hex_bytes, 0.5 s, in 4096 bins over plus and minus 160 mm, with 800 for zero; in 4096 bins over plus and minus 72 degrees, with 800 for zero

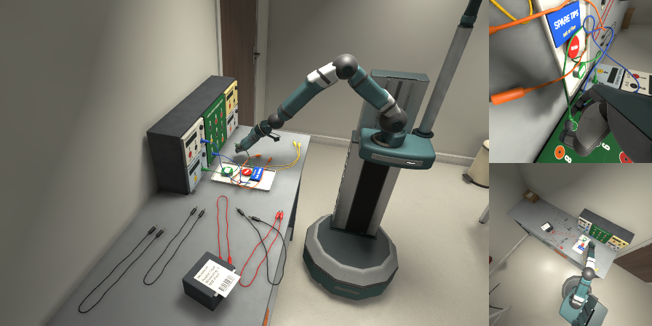R -27 792 1249, -53 59 61, -62 23 -75, 2, tips 18 34 106, 18 58 108, 6 45 63. Base. Camera 857, 0 58 81, 100 0 0

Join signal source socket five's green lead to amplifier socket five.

7389299157DE74C4BBFFF80D8397DA80E7D47DB800800800800800800
